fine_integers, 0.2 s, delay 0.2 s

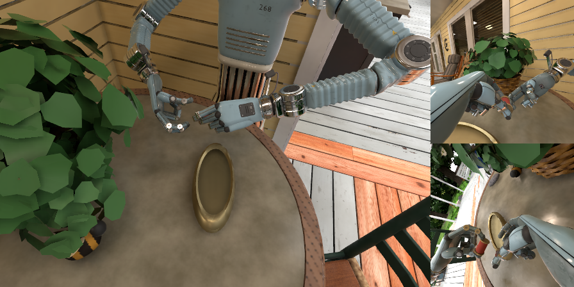R 401 -106 865, -21 98 -3, 80 16 -58, 60, tips 16 50 128, 25 127 127, 6 127 127, -10 63 72, -21 60 63. L 422 -31 889, -31 -58 -75, -72 66 -21, 16, tips 17 -61 128, 16 -117 127, 7 -69 80, -10 -65 58, -22 -62 51. Camera 925 118 1372, -64 -15 -75, -30 95 7
40111,-10634,86547,-13626,-8969,-5663,6006,1628,5047,12803,2549,12717,12735,641,12689,12715,-970,6289,7159,-2059,6015,6323,42241,-3099,88893,9253,-23512,6166,1585,1734,-6058,12762,1597,-11705,12725,669,-6881,7993,-1017,-6474,5780,-2191,-6244,5096

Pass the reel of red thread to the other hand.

40480,-9202,86814,-13223,-8556,-5558,6047,1613,4972,12799,2559,12703,12735,640,12709,12718,-1004,6297,7160,-1953,6020,6327,39210,-2094,90333,7070,-23860,5611,125,1613,-6909,12667,1742,-10208,12521,749,-6787,7623,-1033,-6461,5811,-2121,-6237,5070
